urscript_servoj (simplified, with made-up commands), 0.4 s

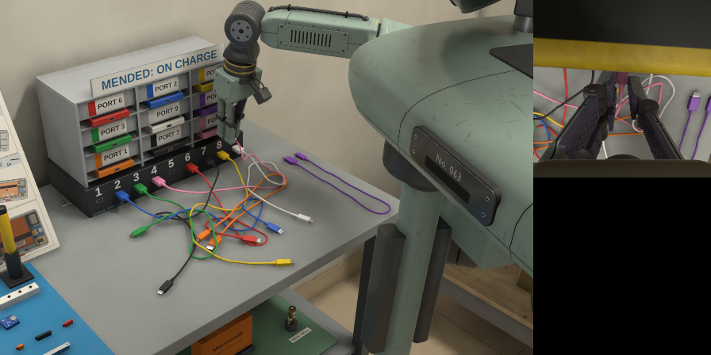R joints 35 107 -87 92 101 -83 32, 787 141 103, 16 8 -98, 44 -90 0, 12. Torso joints 617. Base. Camera -392 490 737, 80 -29 -52, -33 -94 2
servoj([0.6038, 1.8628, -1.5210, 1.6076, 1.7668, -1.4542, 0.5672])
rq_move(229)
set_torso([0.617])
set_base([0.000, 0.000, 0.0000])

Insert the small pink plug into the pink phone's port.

servoj([0.5917, 1.8596, -1.5237, 1.5896, 1.7635, -1.4561, 0.5601])
rq_move(255)
set_base([0.000, 0.000, -0.0001])
